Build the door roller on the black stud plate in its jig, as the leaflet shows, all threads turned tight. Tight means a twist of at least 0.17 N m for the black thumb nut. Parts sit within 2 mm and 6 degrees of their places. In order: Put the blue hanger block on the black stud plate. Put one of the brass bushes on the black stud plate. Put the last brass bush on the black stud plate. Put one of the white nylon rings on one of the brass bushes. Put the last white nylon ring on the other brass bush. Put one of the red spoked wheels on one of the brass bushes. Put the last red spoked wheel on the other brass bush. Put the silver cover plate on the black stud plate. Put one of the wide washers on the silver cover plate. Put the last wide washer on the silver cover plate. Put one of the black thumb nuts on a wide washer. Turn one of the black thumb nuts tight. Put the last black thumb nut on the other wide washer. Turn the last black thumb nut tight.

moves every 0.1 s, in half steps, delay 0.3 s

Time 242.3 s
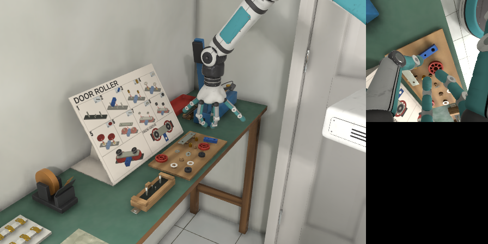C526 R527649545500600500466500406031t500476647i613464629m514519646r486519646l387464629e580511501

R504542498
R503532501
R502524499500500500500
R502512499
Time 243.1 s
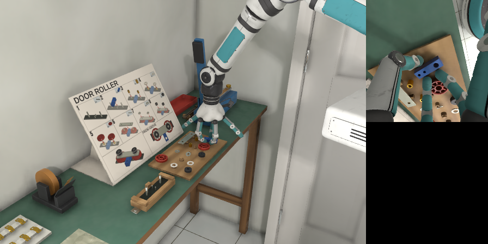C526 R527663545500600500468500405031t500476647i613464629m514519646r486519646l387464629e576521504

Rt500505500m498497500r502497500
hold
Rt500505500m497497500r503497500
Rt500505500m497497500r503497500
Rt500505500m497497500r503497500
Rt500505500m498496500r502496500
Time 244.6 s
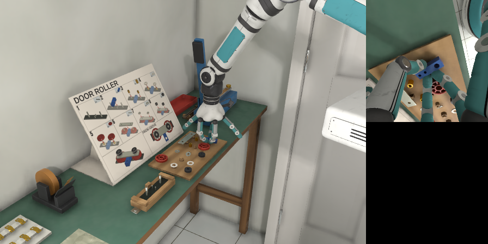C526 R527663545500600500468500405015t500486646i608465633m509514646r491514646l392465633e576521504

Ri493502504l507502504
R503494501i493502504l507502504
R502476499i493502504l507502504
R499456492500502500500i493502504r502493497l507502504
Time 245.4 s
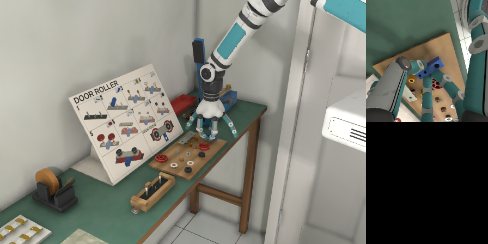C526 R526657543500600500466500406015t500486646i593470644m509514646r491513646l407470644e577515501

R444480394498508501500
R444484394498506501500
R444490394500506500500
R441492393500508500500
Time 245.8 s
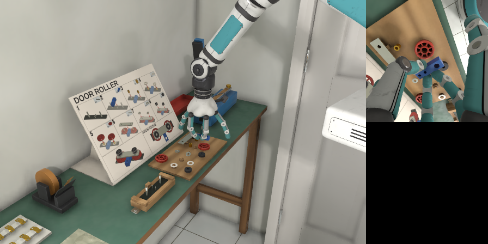C526 R514650524500600501461501408015t500486646i589471645m509513646r491513646l411471645e572510489

R443494392498508501500
R442496394498506501500
R444498394498506501500
R444500394498508501500
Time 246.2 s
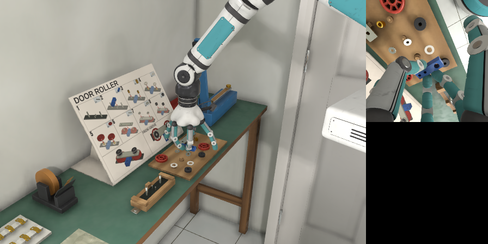C526 R501648500500600501456501410015t500486646i589471645m509513646r491513646l411471645e566511476

R447504401498508501500
R453508414498506501500
R468514438500506500500
R484520463501506502500
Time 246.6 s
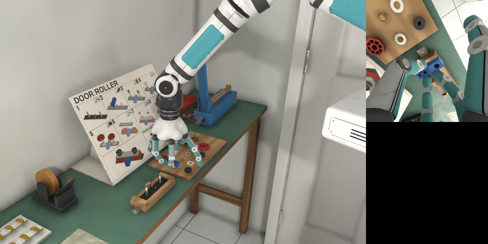C526 R490648480500600500452500412015t500486646i589471645m509513646r491513646l411471645e562514467

R495526485
R501528497
R502518499
R500504500
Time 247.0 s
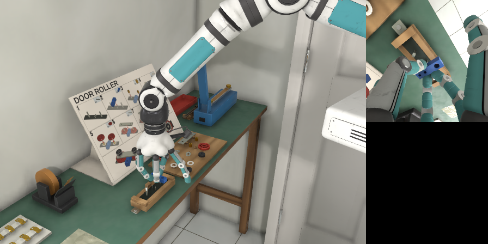C526 R481653466500600501448501415015t500486646i589471645m509513646r491513646l411471645e557522459

Rm499493497
hold
R504498500
R504500500498496501500
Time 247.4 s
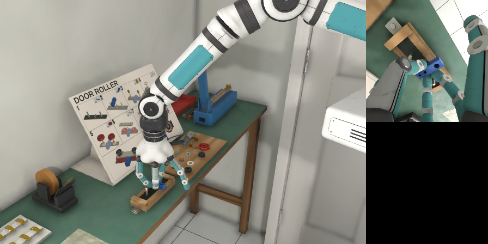C526 R481656466500600500448500415015t500486646i589471645m509513646r491513646l411471645e557524459

R504502500500494500500
R504502500500496500500
R504504498
R504506498
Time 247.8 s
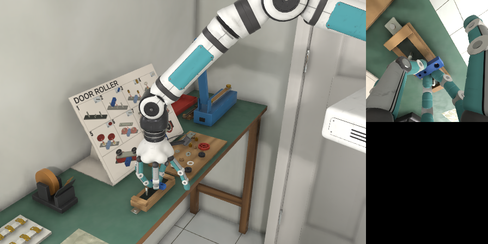C526 R481657466500600500449500414015t500486647i589471645m509513646r491513646l411471645e557524459

R502504499
R503502501
hold
hold
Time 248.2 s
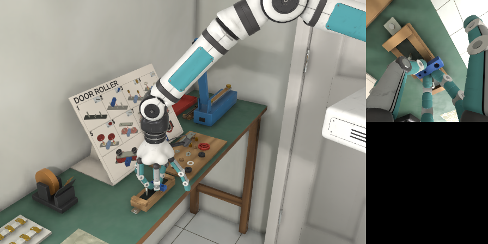C526 R482658465500600500450500413015t500486647i589471645m509513646r491513646l411471645e556525459

hold
R502498499t500504498m499497499r501497499
R502500499t500499500m500499500r500499500
Rm500501500r500501500
Rm501501500r499501500
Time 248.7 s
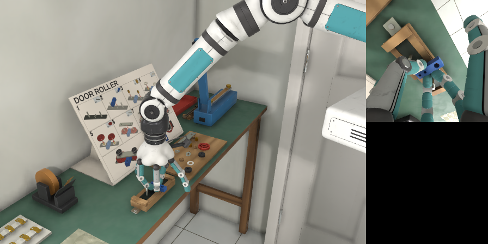C526 R482658466500600500450500413015t500485647i589471645m509513646r491513646l411471645e556526459

Rt500500499
R504492500t500499500m501501500r499501500
R504476500t500497500m502502500r498502500
R503458501501500502500t500498500
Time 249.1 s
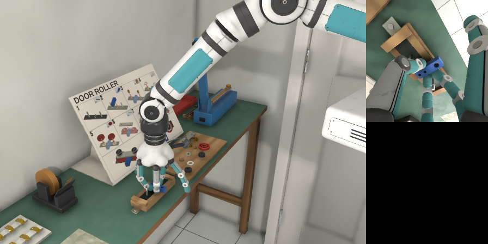C526 R481659465500600500450500413018t500484647i589471645m510514646r491515647l411471645e556526459

R508452512501504513500t500498500i507498497m501501500l493498497
R513456525502508525500i515495491r499500500l485495491
R522468539504508538500t500499500i516495491l484495491
R526478550505508546500i514495490l486495490
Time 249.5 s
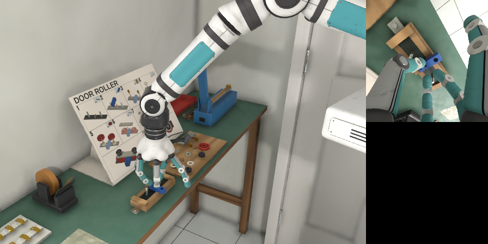C526 R481653466498600500450499413023t500481647i589471645m511516646r489516646l411471645e557522459

R531484559507508550500i511496492l489496492
R532486567511506550500i505498495l495498495
R537488578515506548500i503499498l497499498
R540490590515510544500i504499496l496499496
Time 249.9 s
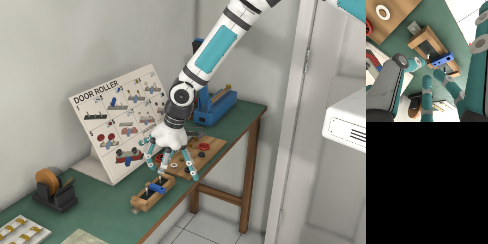C526 R486647477465593505447485417024t500480647i607465635m511516646r488516647l393465635e567505464

R543492601513514529500
R542494604508514514500i504499496l496499496
R542496604502516490500
R538500601494516472500
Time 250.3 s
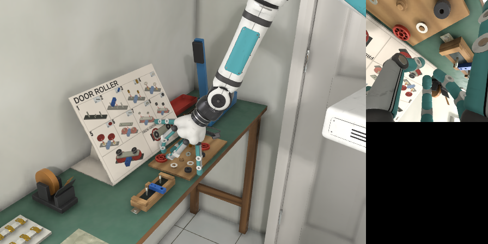C526 R494644496440578518446478419024t500480647i610464632m511516646r488516647l390464632e571502473

R531500589490510463500
R525500576488506457500
R523500566482504455500
R521504563478506455500
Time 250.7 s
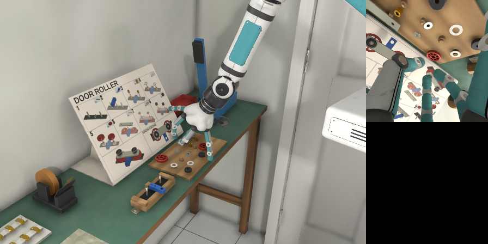C526 R501645515452585521437483424024t500480647i612464629m511516646r488516647l388464629e575501481

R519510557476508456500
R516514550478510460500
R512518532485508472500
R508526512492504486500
